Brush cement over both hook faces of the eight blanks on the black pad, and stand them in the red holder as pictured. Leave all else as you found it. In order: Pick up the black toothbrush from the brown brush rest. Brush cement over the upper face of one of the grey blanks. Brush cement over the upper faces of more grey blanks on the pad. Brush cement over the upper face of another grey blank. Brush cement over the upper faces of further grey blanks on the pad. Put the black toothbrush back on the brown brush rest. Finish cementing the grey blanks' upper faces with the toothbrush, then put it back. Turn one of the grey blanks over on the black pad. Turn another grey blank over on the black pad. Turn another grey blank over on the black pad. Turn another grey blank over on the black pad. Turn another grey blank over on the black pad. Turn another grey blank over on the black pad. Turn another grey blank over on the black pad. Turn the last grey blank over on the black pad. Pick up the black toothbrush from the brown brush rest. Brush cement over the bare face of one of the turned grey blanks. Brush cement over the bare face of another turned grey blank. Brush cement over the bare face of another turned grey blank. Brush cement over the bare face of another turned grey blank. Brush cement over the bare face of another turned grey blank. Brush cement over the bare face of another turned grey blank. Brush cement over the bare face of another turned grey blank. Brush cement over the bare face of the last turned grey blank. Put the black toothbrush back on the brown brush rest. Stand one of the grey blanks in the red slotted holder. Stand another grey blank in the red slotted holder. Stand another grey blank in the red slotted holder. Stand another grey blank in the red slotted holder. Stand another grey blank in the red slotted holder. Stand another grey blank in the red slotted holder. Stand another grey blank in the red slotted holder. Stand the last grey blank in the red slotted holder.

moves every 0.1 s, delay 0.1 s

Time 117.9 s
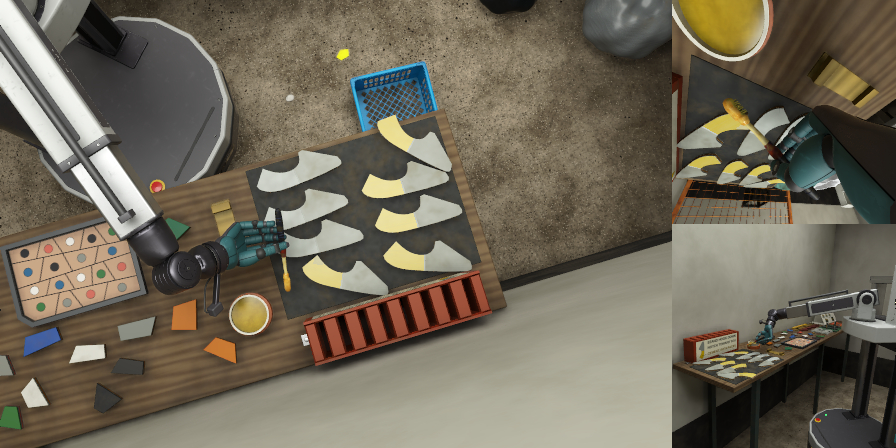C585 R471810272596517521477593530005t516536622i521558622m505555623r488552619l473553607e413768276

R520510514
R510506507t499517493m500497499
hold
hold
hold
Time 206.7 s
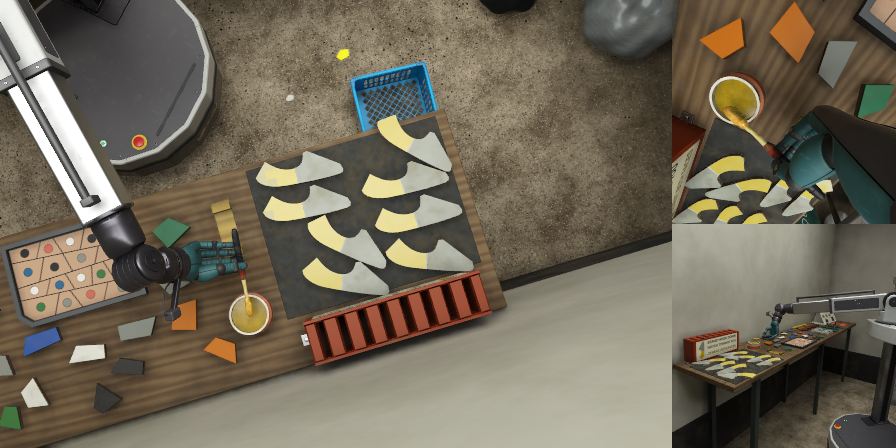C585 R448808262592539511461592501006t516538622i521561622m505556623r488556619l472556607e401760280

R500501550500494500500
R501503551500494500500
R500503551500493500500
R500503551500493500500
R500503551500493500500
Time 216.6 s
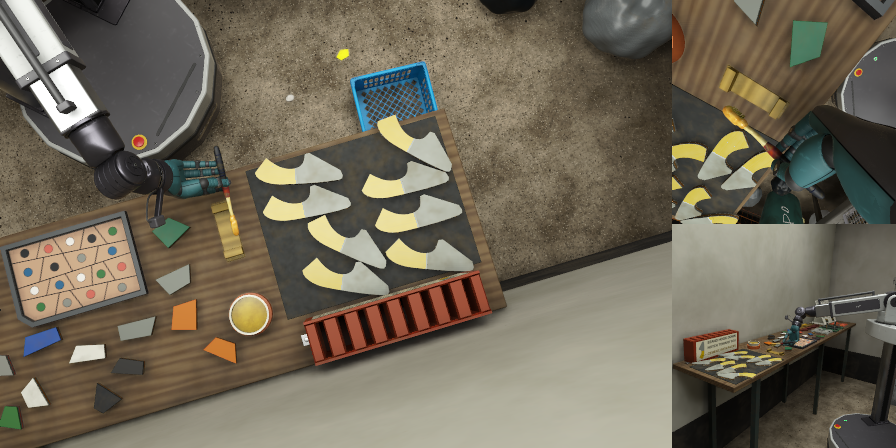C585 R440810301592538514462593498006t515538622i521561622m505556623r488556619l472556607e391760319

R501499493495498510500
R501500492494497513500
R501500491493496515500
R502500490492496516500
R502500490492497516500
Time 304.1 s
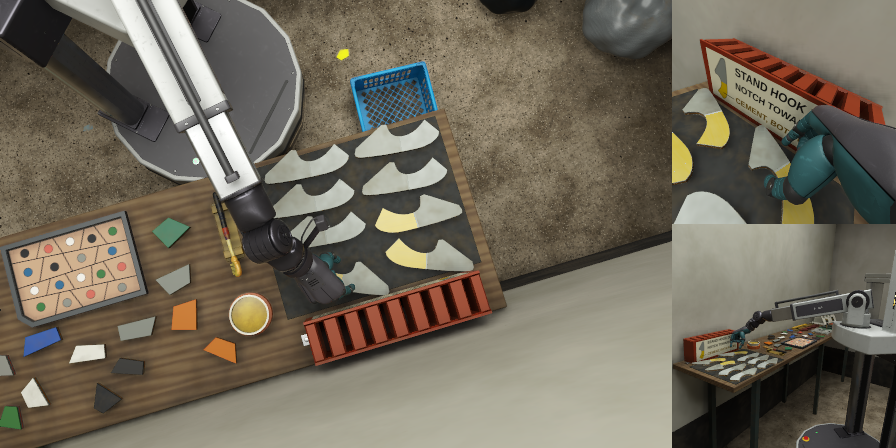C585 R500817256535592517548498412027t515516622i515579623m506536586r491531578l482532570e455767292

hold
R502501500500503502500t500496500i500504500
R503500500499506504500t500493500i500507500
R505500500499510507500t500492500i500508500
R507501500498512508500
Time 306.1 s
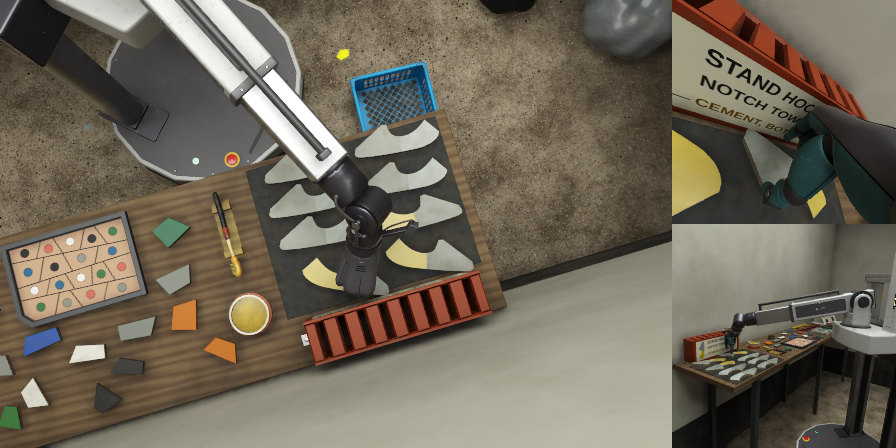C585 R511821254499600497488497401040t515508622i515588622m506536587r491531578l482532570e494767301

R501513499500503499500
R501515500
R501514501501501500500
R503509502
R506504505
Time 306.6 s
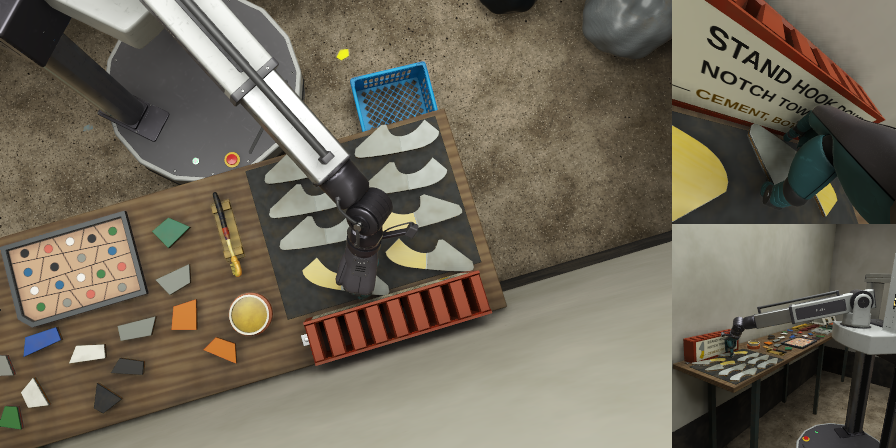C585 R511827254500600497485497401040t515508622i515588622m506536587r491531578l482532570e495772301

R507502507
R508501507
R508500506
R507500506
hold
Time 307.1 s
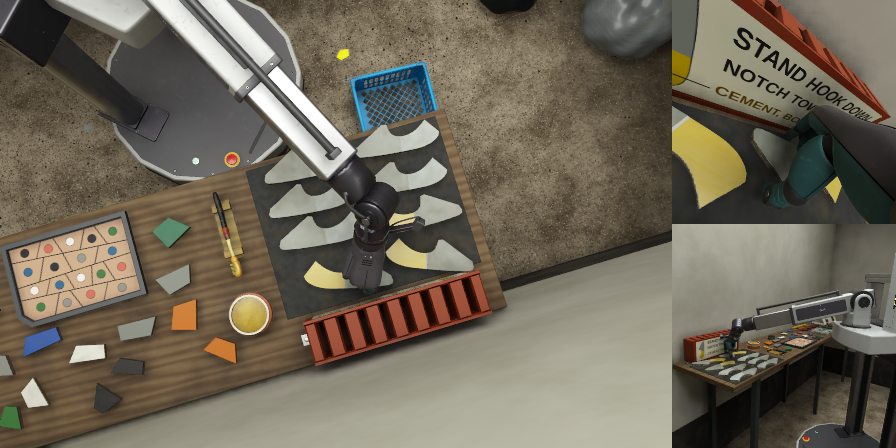C585 R515828257500600497485497401040t515508622i515588622m506536587r491531578l482532570e498773303

hold
hold
R502500499500500501500t500505499i500497500
R504500498500499503500t500506500i500495501
R505500497501498503500i500495501
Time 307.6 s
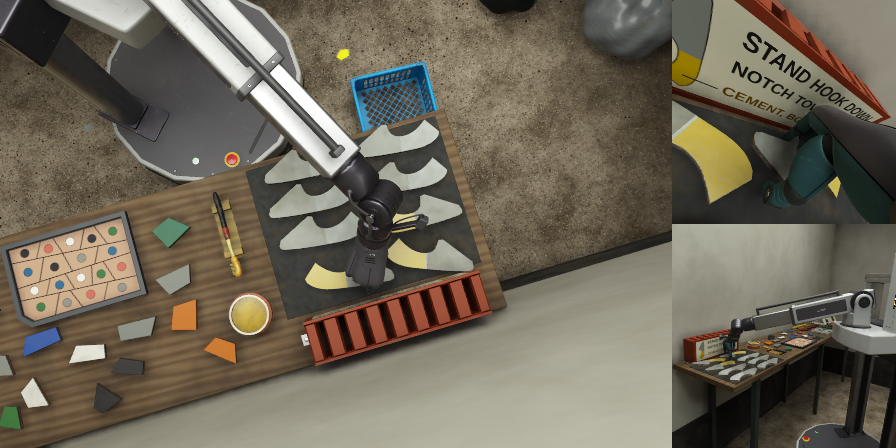C585 R516828258499600497485497401036t515510622i515586623m506536587r491531578l482532570e499773304

R504501497501498503500t500501500i500493500
R504501497501499504500i500495500
R505500498501498504500
R505500497501498504500t500502500
R504501497501498504500t500501500i499499500
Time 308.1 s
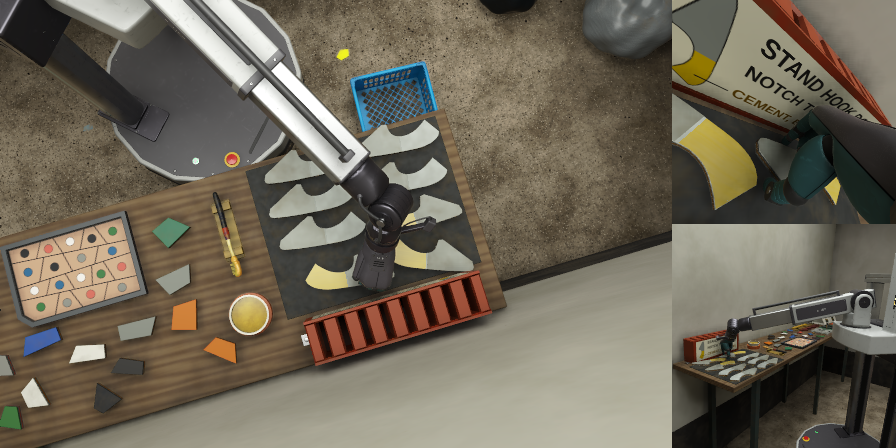C585 R518828257492600499489498401030t515513622i516579623m506536587r491531578l482532570e504773302

R504502498501499503500t500504500i500494500m500499499r500500499l501500500
R502503498t501510499i500489500m500498496r500499496l501499497
Rt502503500i500502500m500500501r499500500l500500501
R500503499500500500500m500501502r500500501
Rt503503500
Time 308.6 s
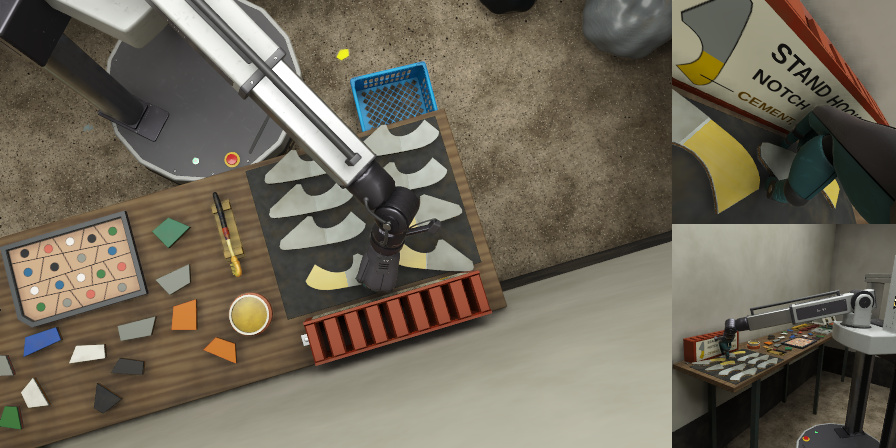C585 R519829256488599501490499400027t513515622i515577623m506536586r491531578l482532570e506773300

hold
Ri500499500
R500502499t502506500i500496500
Ri500496500
Rt502505500i500495500
Ri500495500
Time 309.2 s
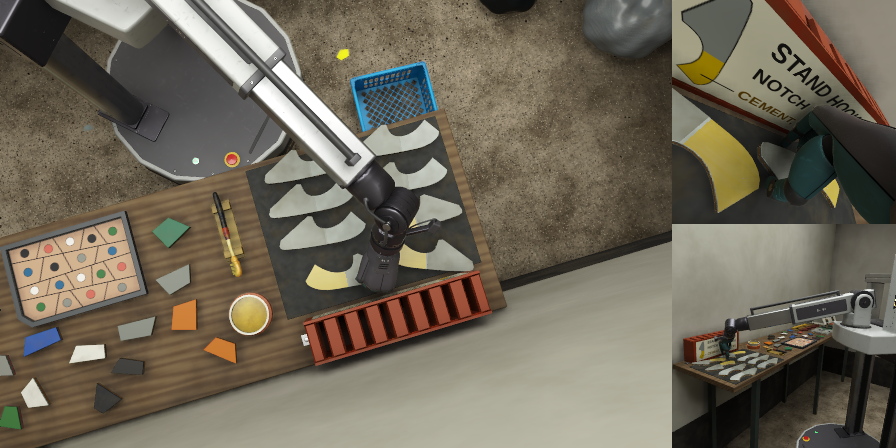C585 R519829256488599501490500400026t513515622i515575623m506536587r491531579l482532570e506773300

Ri500494500
Ri500494500
Rt502505500i500494500
Rt502506500i500498500
Rt502505499i500495499m500500499r500500499
Rt502511498i501491498m500499497r500499497l501500498
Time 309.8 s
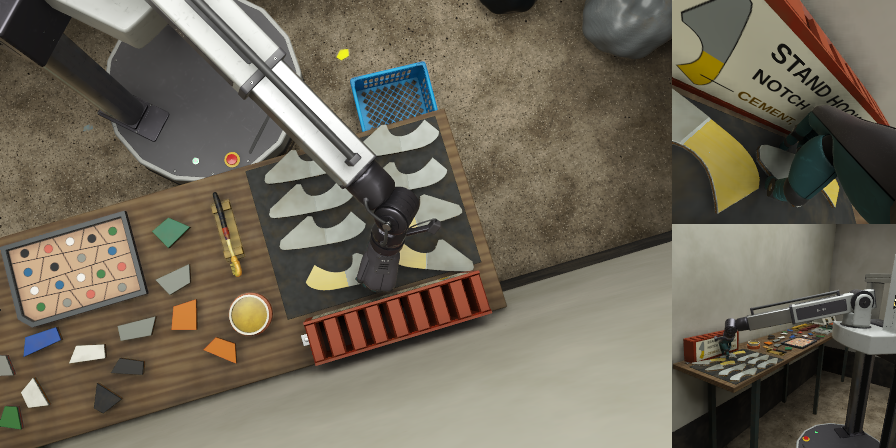C585 R519829256488599501490500400022t513515622i515568623m506536587r491531579l482532570e506773300

Rt503516497i502486497m500498496r500499496l502499496
R500500499t503517497m500498496r500499496
R499494499499500499500t503516497m500498496r500499496l502499496
R496484501499500497500t501513498i501489498m500498496r500499496l501499496
R491469504499500494500t500508499i500493499m500499496r500499496l501499496
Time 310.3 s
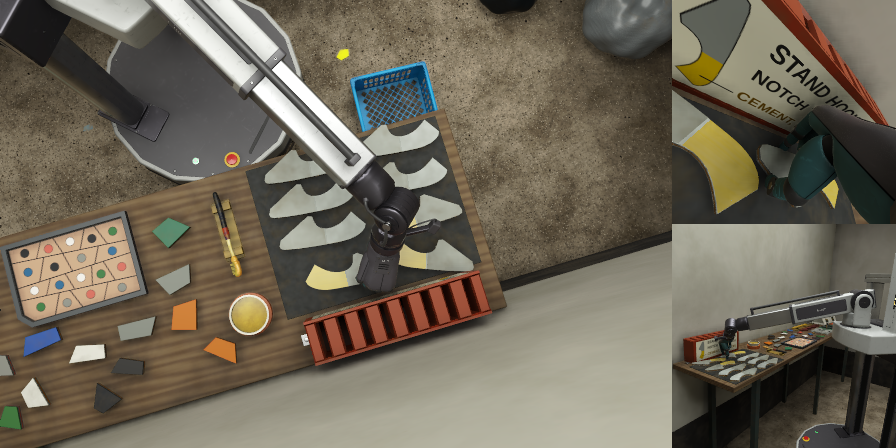C585 R519827256489599500490499400019t515517622i516567623m506534582r492530574l483531565e504770301

R487457505499500490500t500506499i500494499m500499496r500499496
R488449506499500487500t501508499i501492499m500499496r500499496l500500498
R490448505500499485500t501509499i502490499m500499496r500499496
R496452504500498483500t501511498i502489498m500499496r500499496l500501498
R501459503500497482500t500513498i501488498m500500496r500500496l501501498
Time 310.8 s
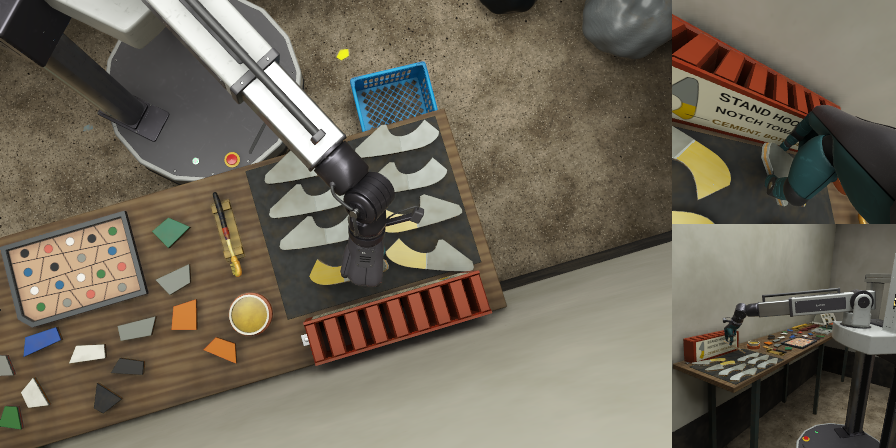C585 R514802259512599499491500400018t515516622i516567623m507532575r492528569l483530560e488749306

R501472501502497482500t500515497i501487497l501501498
R499485500503496482500m500500497r500500497l500500498
R498493500503494482500i502486497r500500497l500500499
R497497501503494483500m500500498
R496499500503494483500
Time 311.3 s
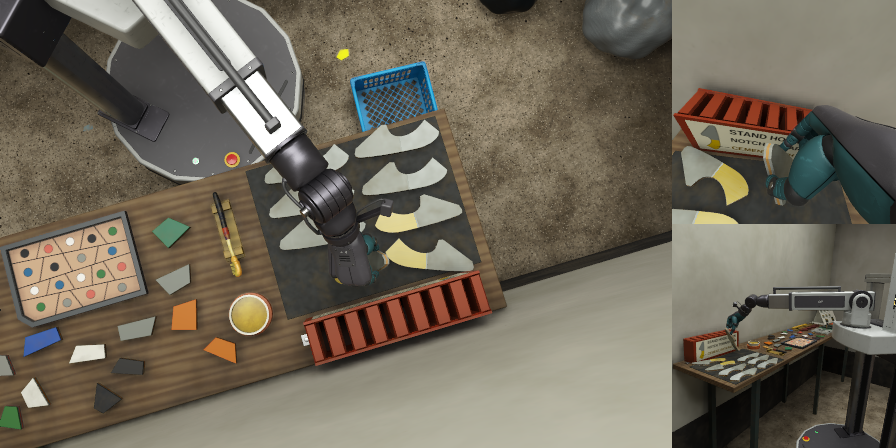C585 R515791260544590505501506400018t514517622i515567623m507532571r492528565l483531557e472745305

R497500500503494482500
R497500500503494482500r500501498
R497499500503494482500
R497500500503494482500
R497500501503494482500
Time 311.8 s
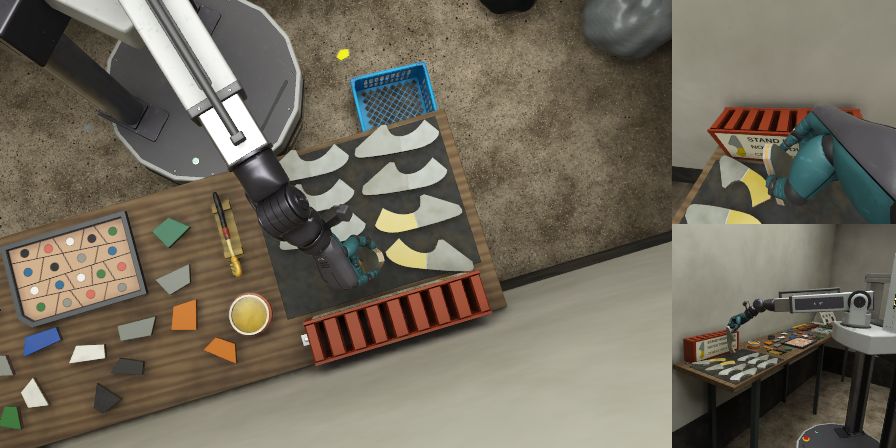C585 R514790261570570516515508401018t513517622i515567623m507533570r492529564l483531557e458753301

R498500501504494482500
R498499500504494482500
R498500500503494482500
R498500500503494482500
R499500500503494482500
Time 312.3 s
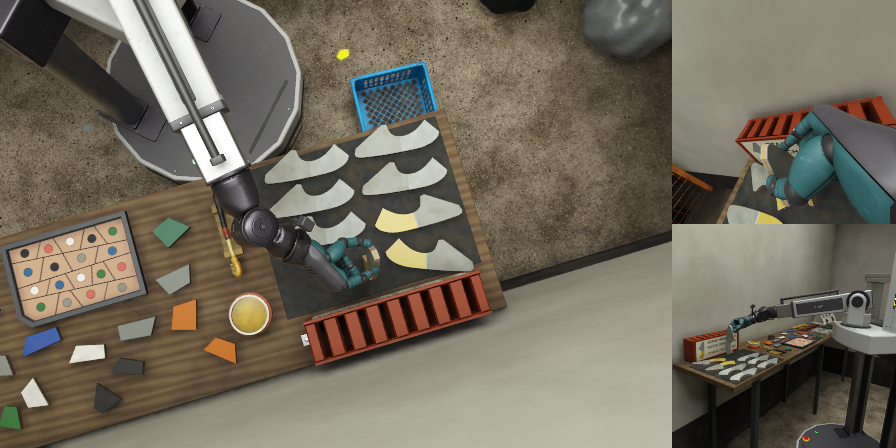C585 R512789262586542529529507404018t513517622i515567623m507533570r492529564l483531557e449765295

R499500500503494482500
R499500500503494483500
R499500500503494484500
R499500500503495487500
R500500500502497490500
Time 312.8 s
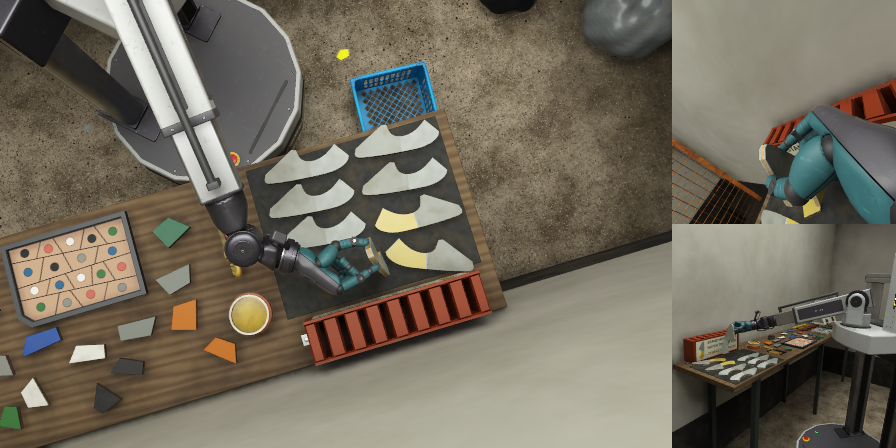C585 R512788262591512540540501408018t513517622i515567623m507533570r492529564l483531557e446778289

hold
hold
hold
R501509502501497500500
R501518503502495501500
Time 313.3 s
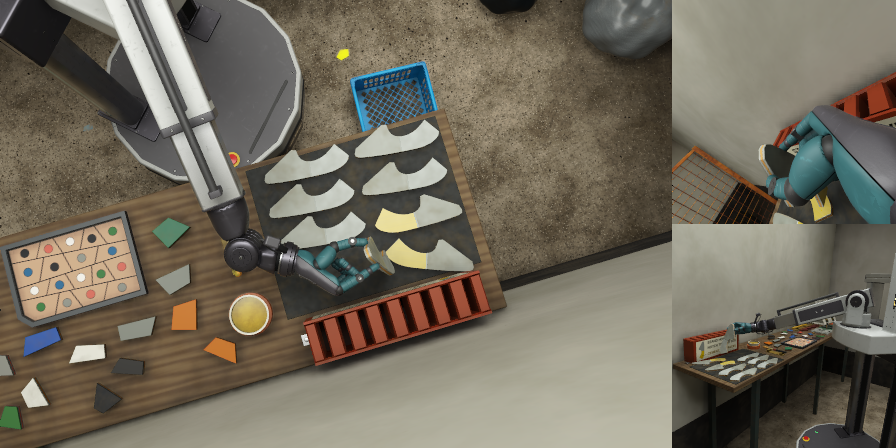C585 R512788263590506542543500409018t513517622i515567623m507533570r492529564l483531557e446781288

R496523500502495502500
R489522496501496503500
R484516492497498507500
R482511490494499513500
R483511489492500516500
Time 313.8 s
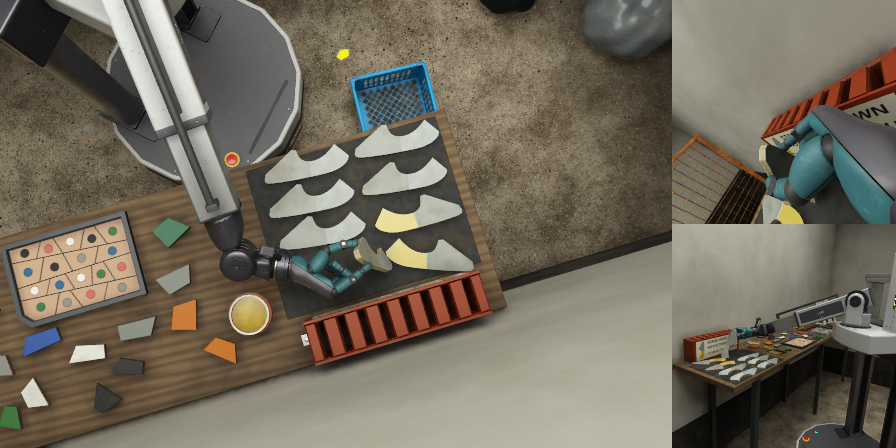C585 R507797262587510548548503412018t513516622i516566623m507533570r492529564l483531557e442786284

R485510490491500516500t504515497i501487497
R486511492491500516500
R487512492492500516500
R488513492492500516500
R489514493492500516500
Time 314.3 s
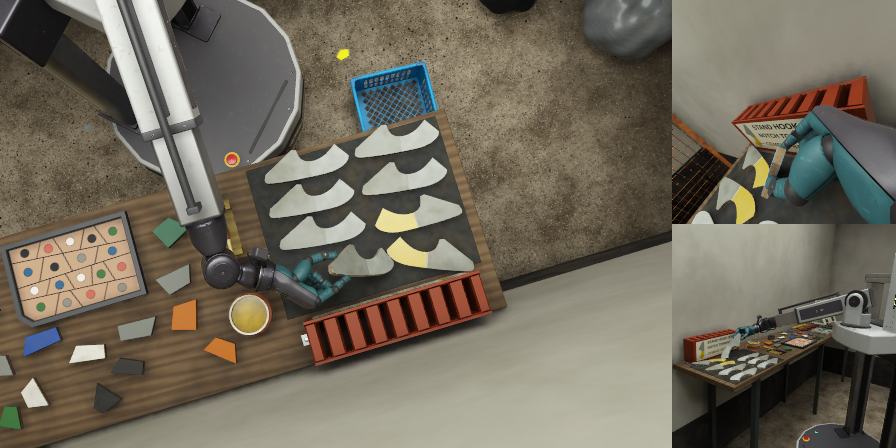C585 R498804256580542544547503412018t513516622i515566623m507533570r492529564l483531557e437779281

R490516494491500516500
R492516495491499516500
R493517496492499516500
R494518496492500516500
R495520497491500516500
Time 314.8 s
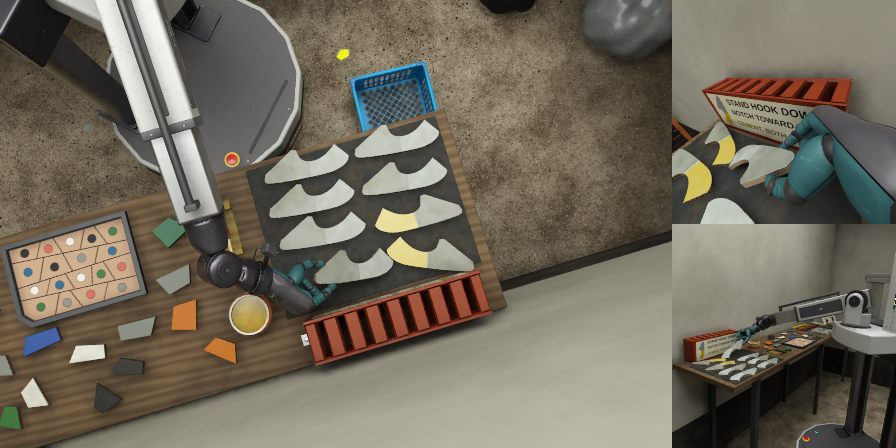C585 R491814253563569535547502412017t515517622i515566623m507533570r492529564l483531557e438775281

R496520498491500516500
R498520498492500516500
R499519499492500515500t500514497
R500515500493500512500
R500510500495500508500
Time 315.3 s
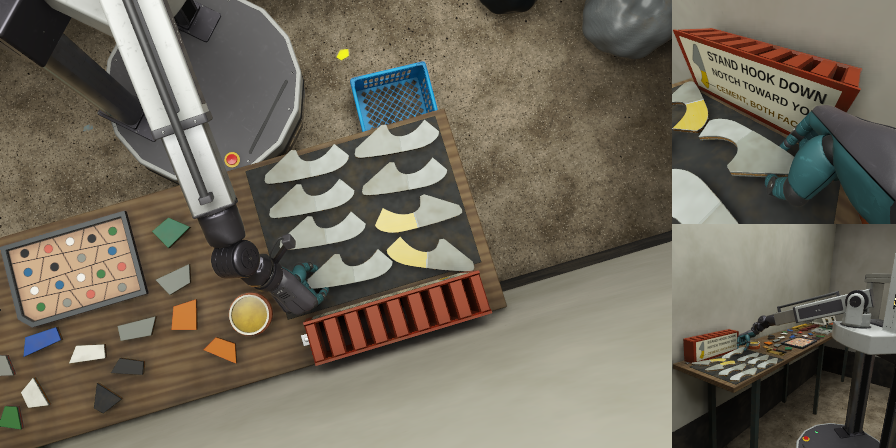C585 R488826251541588523546502411017t515517622i515566623m507533570r492529564l483531557e444775285

R500505499498500504500t500512498i502490498
Rt500507499i501494499
R501500500t500506499i501495499m500500502r499500500l501500502
Rm500500503r499500501l501500503
Rm500500504l501500504
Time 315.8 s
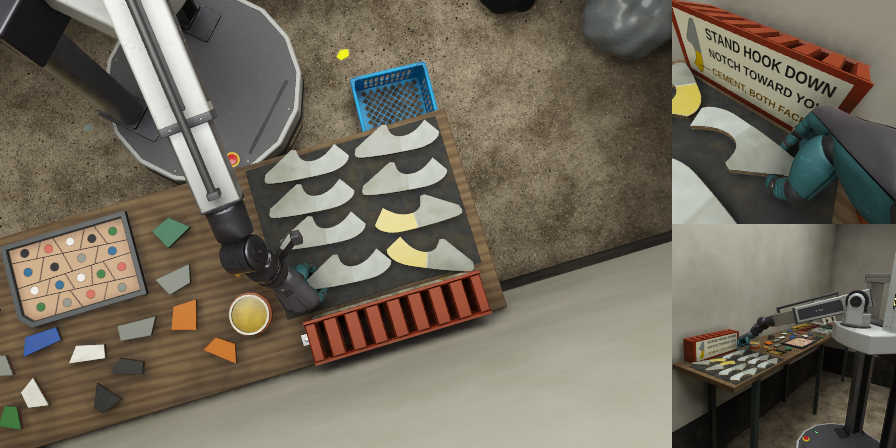C585 R488828251534592519546501411017t514517622i516566623m507533573r492529566l483531558e446776287

Rr500501501
R500500499t500503500i500497500m500501500l500500501
R499500499t500499500i500499500m500500498r500500499l500500499
R498500500i500501500l500500498
R498500500t500499500
Ri500501500
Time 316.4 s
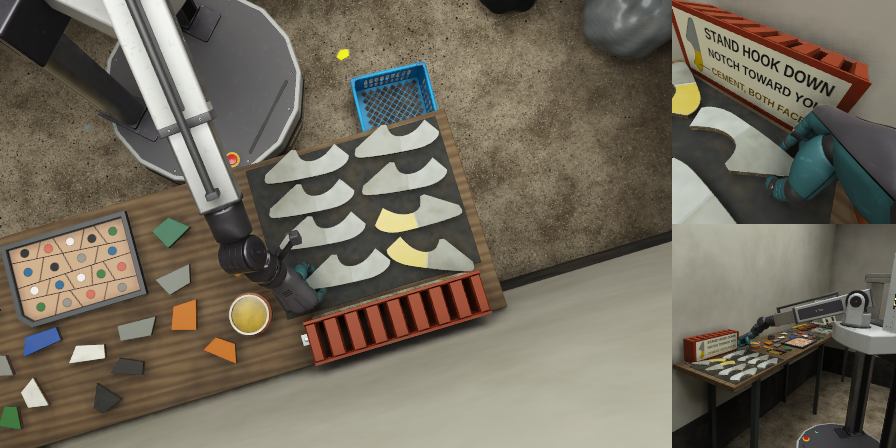C585 R487828251534592519546501411019t513516622i516567623m507533572r492529566l483531558e445776287

R499500499t500499500i500502500r500500499
R500495500t501496500i500509500m500501503r500500503l500500502
R503485501t501498500i500510500m500502506r499501505l500501505
R510475504499501502500t501500500m500502507r499501506l500500507
R520471510499503504500t501503500m499502510r499502508l500501509
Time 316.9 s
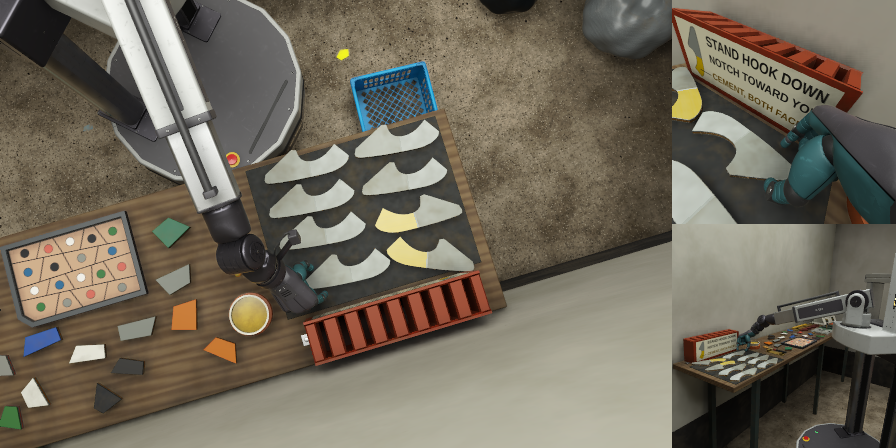C585 R487824251534592519546501411027t514513622i516576623m507534577r492530570l482531561e445773287

R531476516498505506500i500502500m500501507r500501506
R540488522497507509500m500501505r500501503l500501506
R546497526497508511500i499501500m500501503r500500502l500501502
R547500527497509511500r500500501l500501502
R546500526497509510500
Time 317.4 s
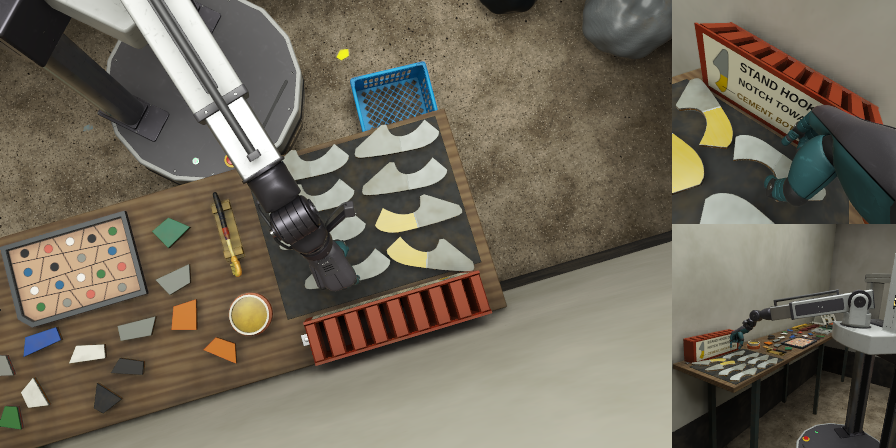C585 R509816263520598510533504406027t515516622i515579623m506536586r491531578l482532569e472762303

R547500526496509511500
R547500526496509511500
R547500526497509511500
R546500526497509511500
R547500526497509511500
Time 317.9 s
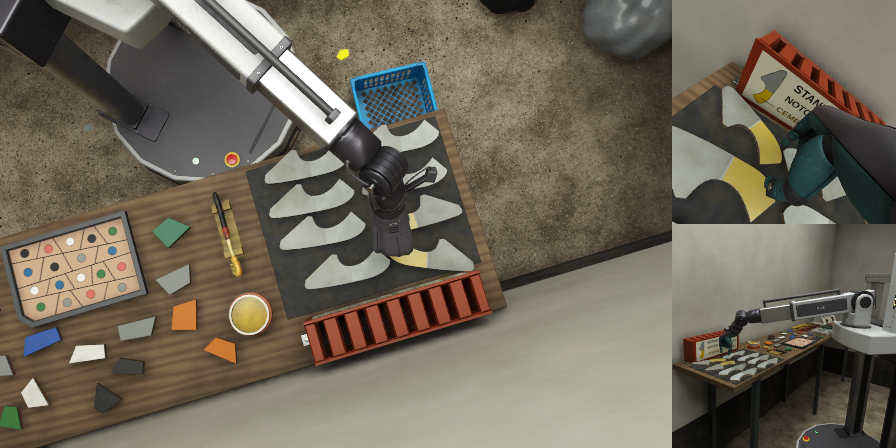C585 R534816278500600502516502401027t515516622i515579623m506536586r491531578l482532570e506761318

R546504525497507510500
R544511524498506508500
R536515520499504505500
R525515514
R513511507
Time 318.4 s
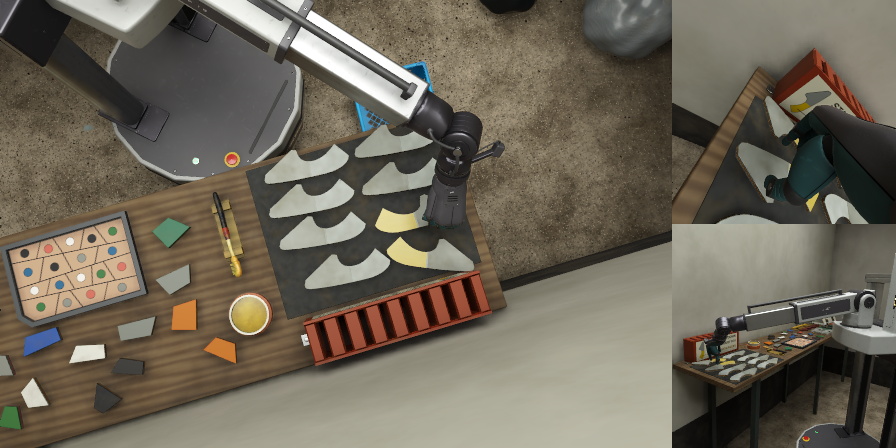C585 R554821289488599499506499400027t515516622i515579623m506536586r491531578l482532570e533767329

R505506503
R501502500500500500500
hold
hold
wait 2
R499499499
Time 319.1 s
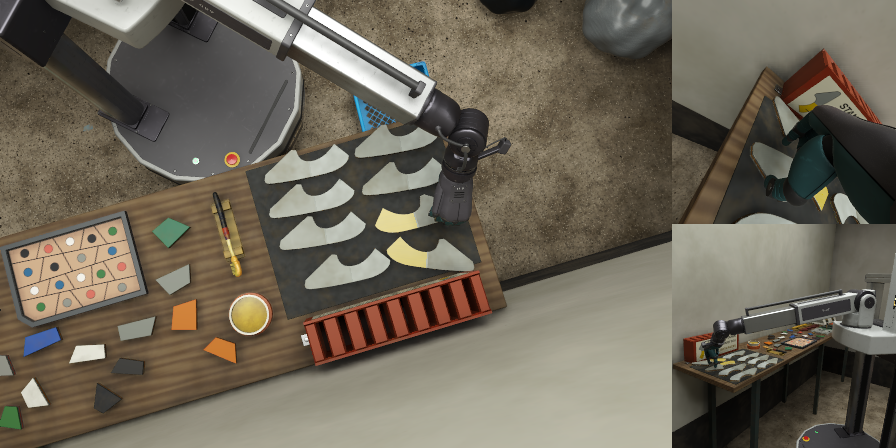C585 R555823290488599499506499400027t515516622i515579623m506536586r491531578l482532570e534768329

hold
hold
hold
R501507500
R502514500
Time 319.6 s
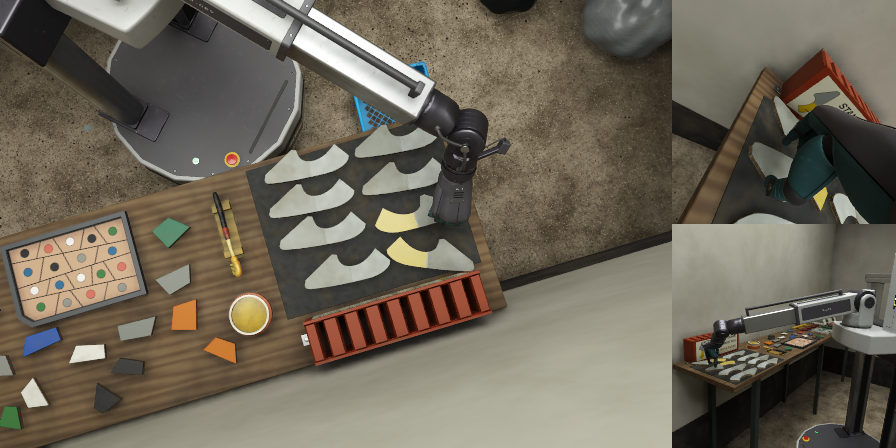C585 R555823290488599499506500400027t515516622i515579623m506536586r491531578l482532570e534768329

R501515500
R500513499
R500508499
R500503499
hold
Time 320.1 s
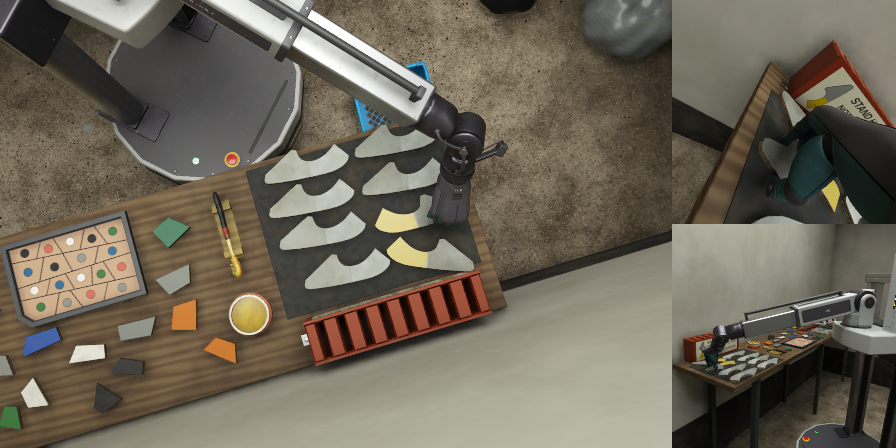C585 R555829290488599499506500400027t515516622i515579623m506536586r491531578l482532570e534773329

hold
Rt500503500i500498500
Rt500504500i500497500
Ri500497500
Ri500497500
Ri500494500
Ri500494500
Rt500499500i500493500
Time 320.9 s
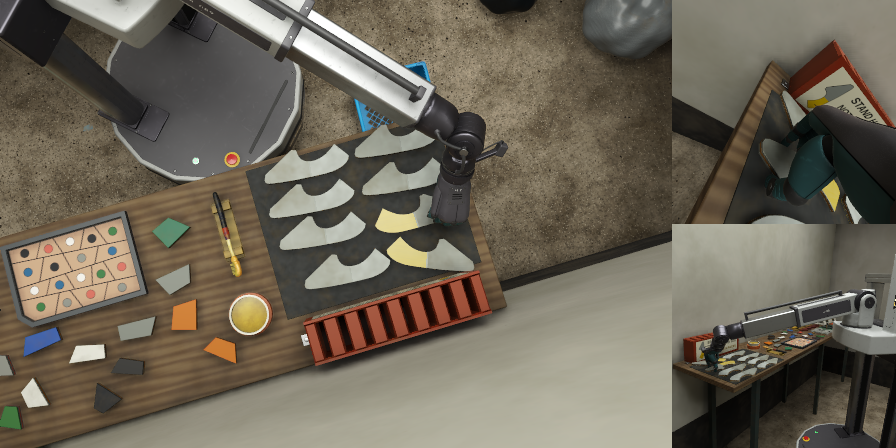C585 R555829290488599499506500400024t515516622i515575623m506536586r491531578l482532570e534773329

Ri500493499
Ri500493499
Rt501505500r500500499
Rt501511499i501491499m500499496r500499496l501500498
Rt501516497i502487498m500498496l501499496
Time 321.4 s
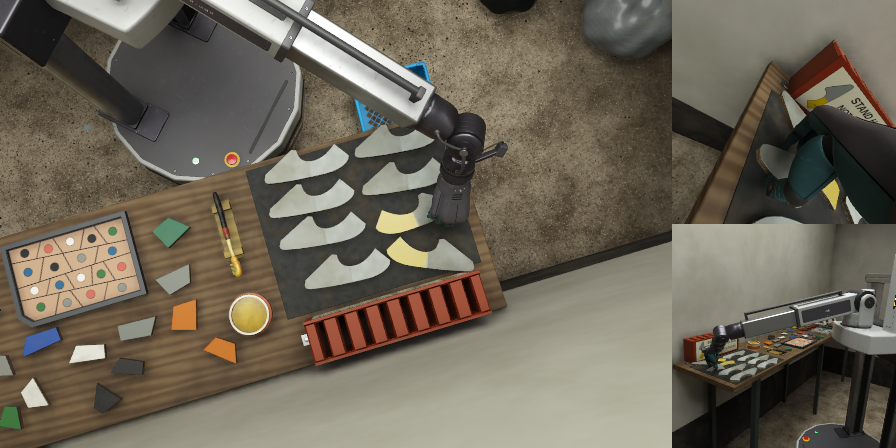C585 R555829290488599499506500400021t515516622i515567623m506536586r491531577l482532569e534773329

R499498500500500499500m500498496r500499496l502499496
R498491500500500498500t501517497i502486497m500498496r500499496l502499496
R494478501500500496500t501515498i501488498m500498496r500499496l501500496
R489464502500500492500t501510499i501492499m500499496r500499496l501499496
R486453503500500489500t501509499m500499496r500499496l501500497
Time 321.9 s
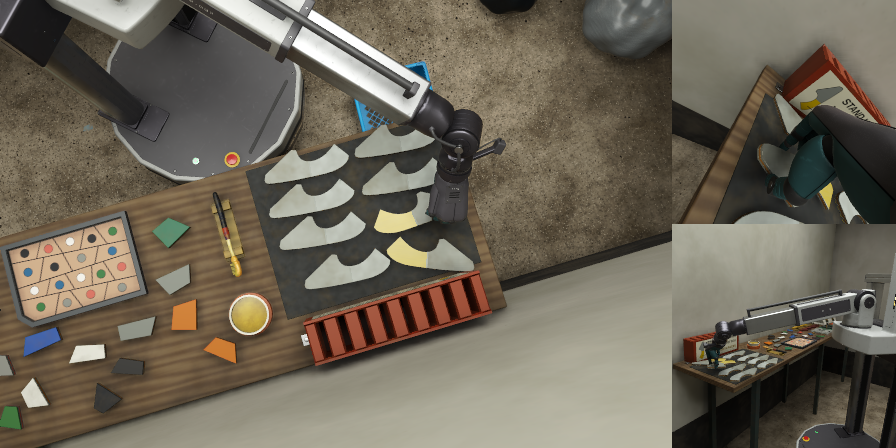C585 R553820291495600499506500400018t515517622i515567623m507533579r492529572l483531562e528765330

R486449504501500487500t501511498i501491498m500499496r500499496l500500497
R491450503502499485500t501513497i501490498m500499496r500499496
R498454502502499483500t501514497i502488498m500499496r500499496l500500498
R501463502503498482500t501515497i502486497r500500496l500500498
R500476501504497482500t501515497i502484497m500500497
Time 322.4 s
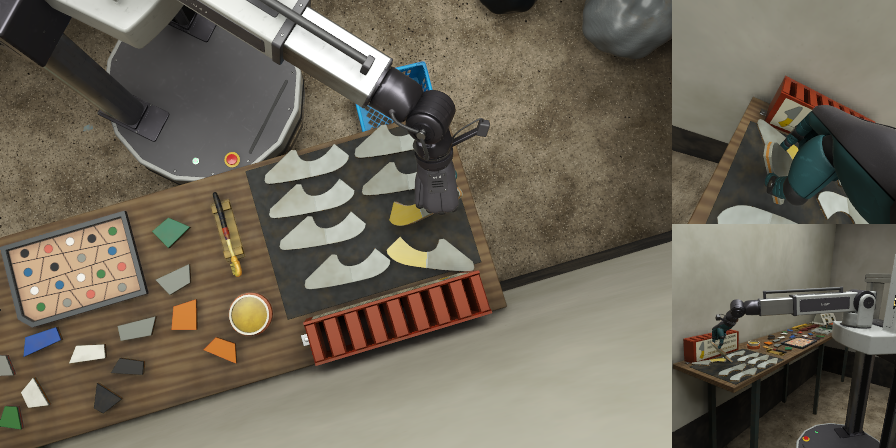C585 R550794293524597503508501400017t515518622i516568623m507532573r492528567l483531558e511745332

R499487500504496483500r500500497
R498495500504496483500m500501498r500500497
R497498500505496482500m500501498l501500500
R497499500505496482500
R497500500504496483500
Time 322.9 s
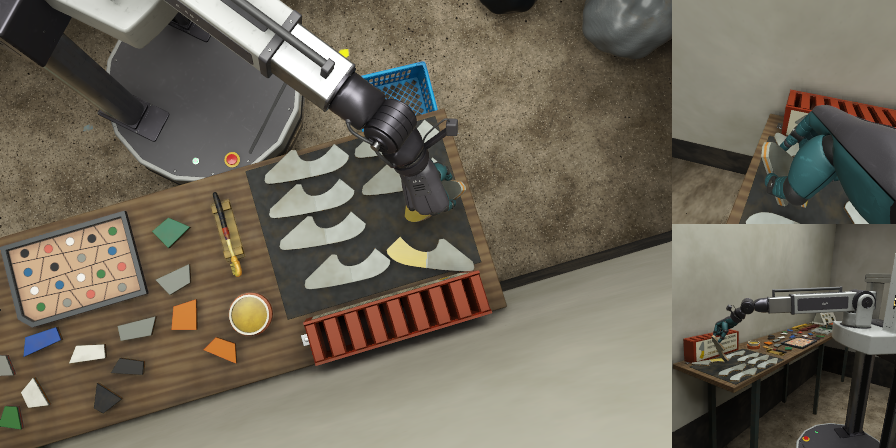C585 R550790294551585513516505401017t515518622i515567623m507533570r492528564l483531557e498746329

R497500499504495483500
R498500499505495482500
R498500500505496482500
R498500500505496482500
R498499500505495482500
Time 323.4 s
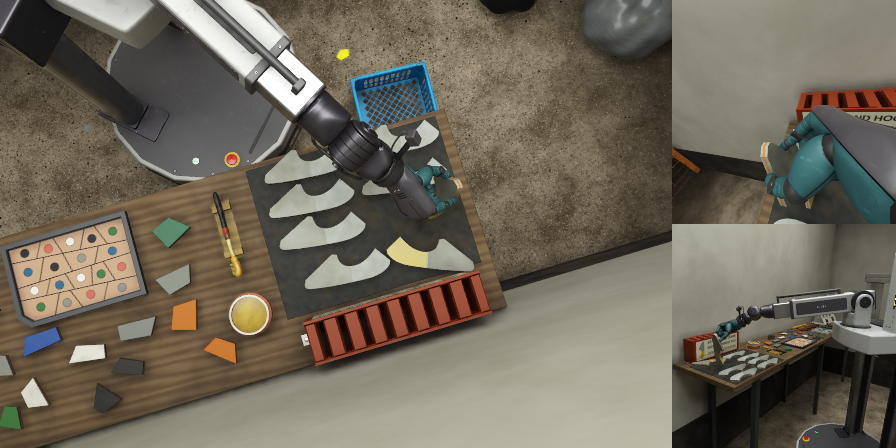C585 R550789294574562524526506404017t515518622i515567623m507533570r492528564l483531556e486754325

R498500500505495483500
R499500500504496482500
R499500500504496482500
R499500499505496482500
R499499499505495482500
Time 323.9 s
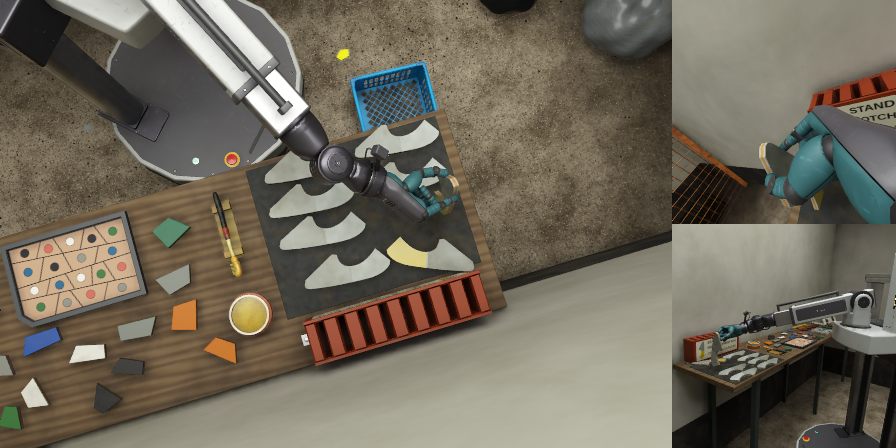C585 R549789295588530536537504407017t515518622i515567623m507533570r492528564l483531556e477769320

R500499500504496482500
R500500500504497485500
R500500500503497489500
R500500499502498492500
R500500499
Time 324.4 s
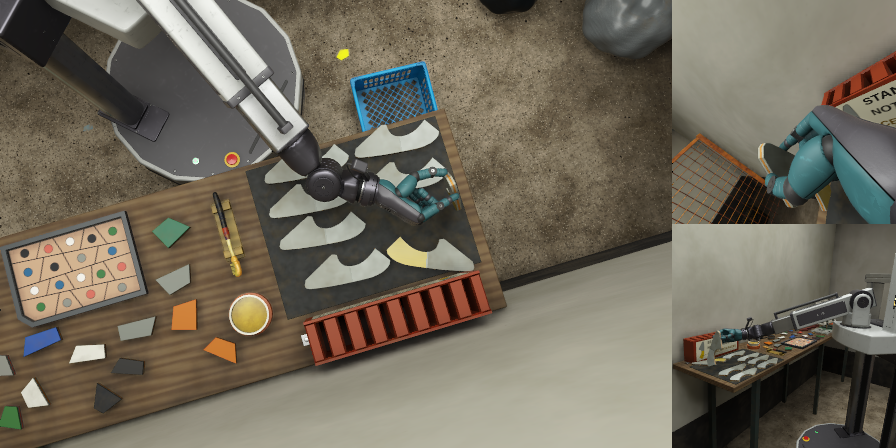C585 R549788295590507542542499409017t515518622i515567623m507533570r492528564l483531556e476778317

hold
hold
hold
hold
R501500500
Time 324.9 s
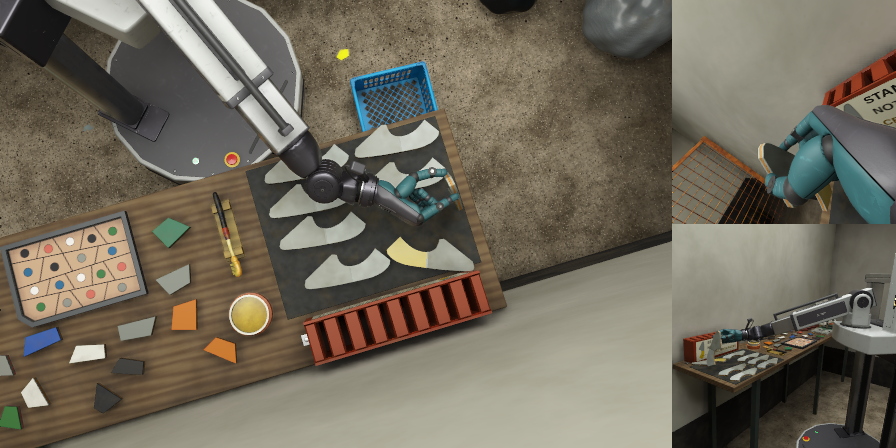C585 R549787295590505542543499410017t515518622i515567623m507533570r492528564l483531556e476780316

hold
R501500500
hold
hold
R503509502500498500500
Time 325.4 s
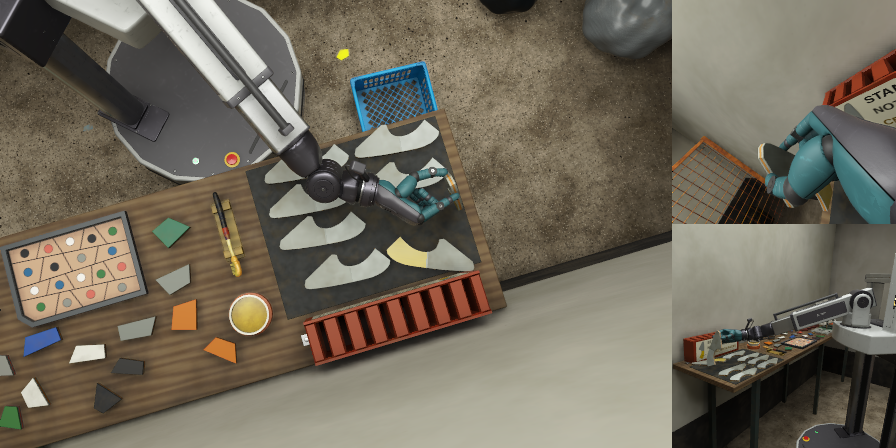C585 R549787295590505542543499410017t515518622i515567623m507533570r492528564l483531556e476780316

R503518504501496500500
R498521501501496501500
R490520497499496503500
R483515492496498508500
R480511489493499513500
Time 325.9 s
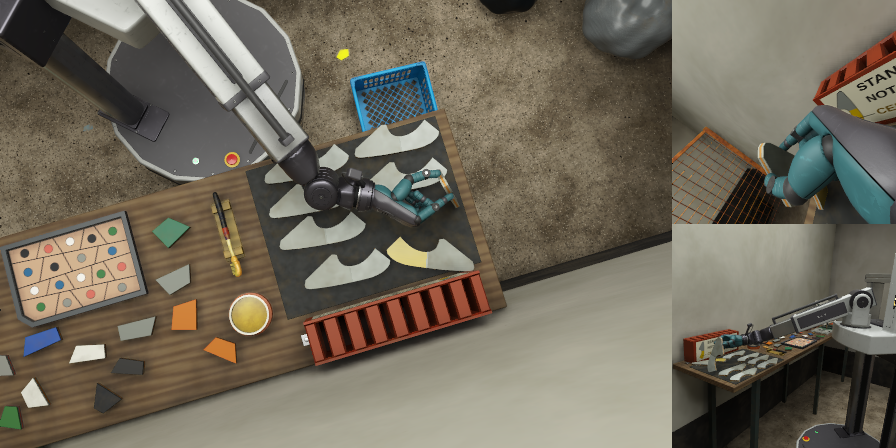C585 R546796296587508548548500412018t516517622i516567623m507533570r492528564l483531556e475786314

R482512488492500515500t498516497i501486497
R485512489492500516500
R485511490491500516500
R485511492491500516500t502516497
R487513492491500516500
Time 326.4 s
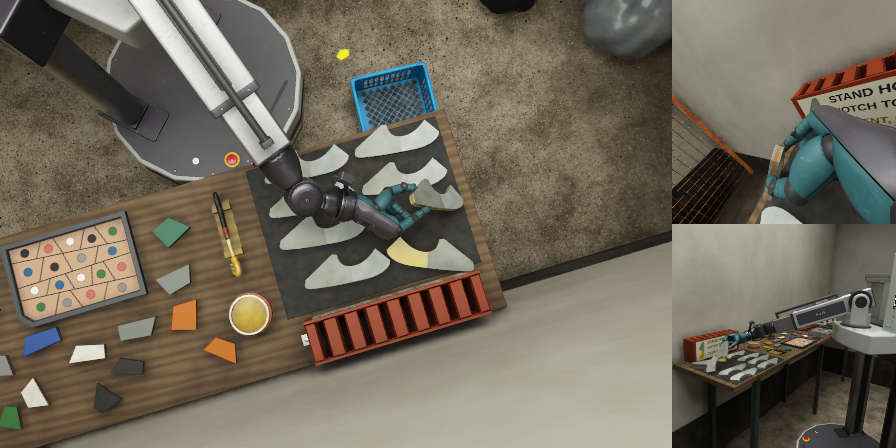C585 R536803290581539544548500412018t513517622i515566623m507533570r492528564l483531556e468779310

R488515493492500516500t503517496
R489516493492500516500
R490517494491500516500
R491518495491500516500
R492519495492500516500
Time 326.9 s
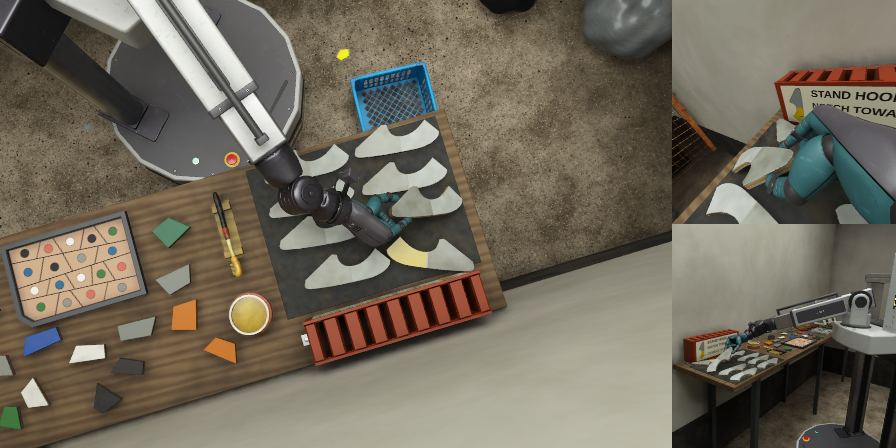C585 R529813286566567535548499412017t514518622i515566623m507533570r492528564l483531556e467775310

R494520496492500516500
R496520497491499516500
R497521498492499516500
R498520499492500515500
R499516499493500512500
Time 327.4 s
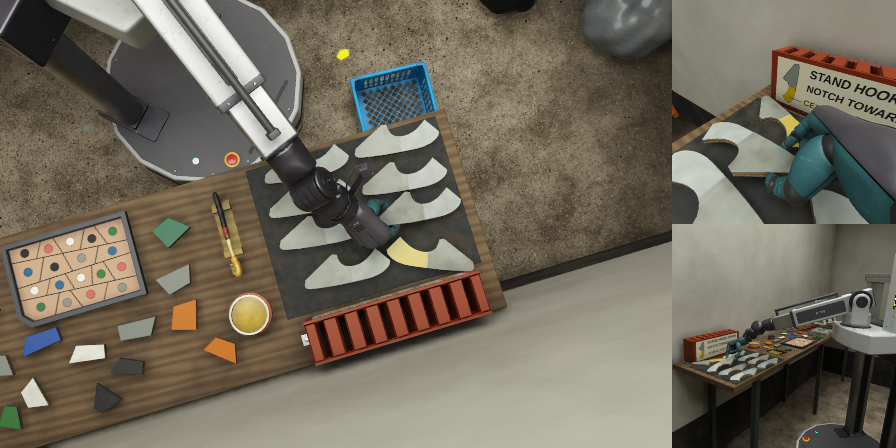C585 R525825284541588522548500412016t515518622i515566623m507533570r492528564l483531556e473775314

R499511499495500509500
R500506499t501513498i502488498
Rt501509499i501492499r500501499
Rt501507499i501493499m500500502l501500502
Ri501495499m500500503r499501501l500500503
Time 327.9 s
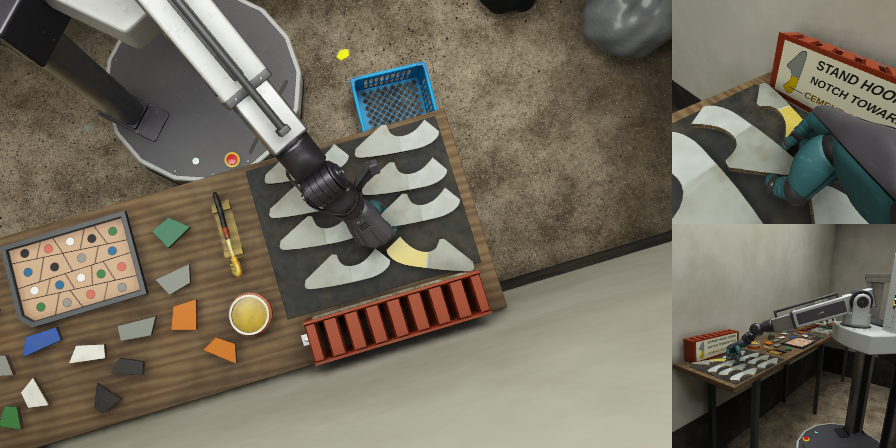C585 R525828283535592518548499412017t515517622i516566623m507533571r492529565l483531557e475776315

Rt500506499i500496499
R500500500t500502500i500499500m500500499r500500499l501500500
R499500500t500499500i499500500l500500498
R498500499i500501500m500500498
R498500499t500499500
R498500499i500501500
R499498499t500497500i500503500l501500500
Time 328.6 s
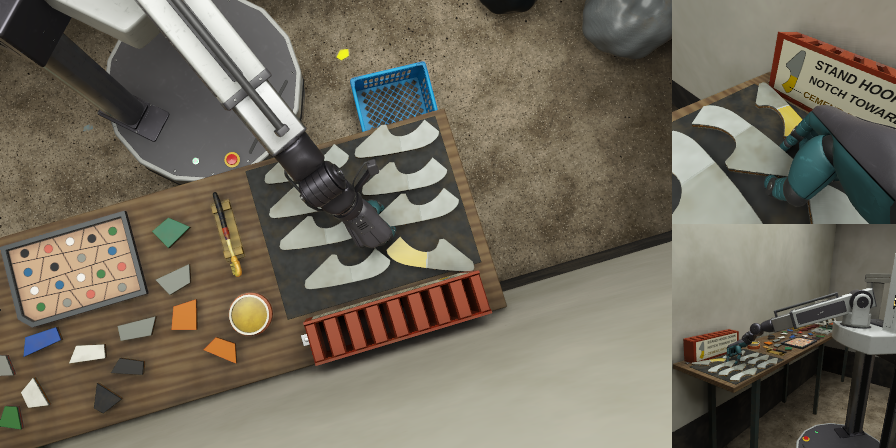C585 R524828283534592518548499412020t515516622i515567623m507533571r492529564l483531556e475776315

R501489499t500495500i500508500m500500503r500500503l500500502
R505480499500501501500t500493500i500514500m500501510r499501507l500500507
R513477496499505504500t500491500i500515500m500501507r499501505l500501510
R519479492498510508500t500491500i500513500m500500507l500501506
R521488490498513510500t500495500m499503508r500501503
